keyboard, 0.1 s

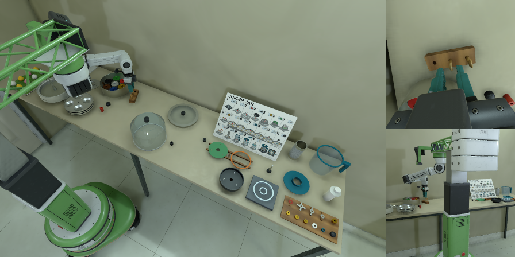R -394 1072 1186, 0 100 0, -10 0 -100, 24. Base. Camera 1977, 3 79 62, 100 -4 0

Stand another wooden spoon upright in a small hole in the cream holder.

> f6
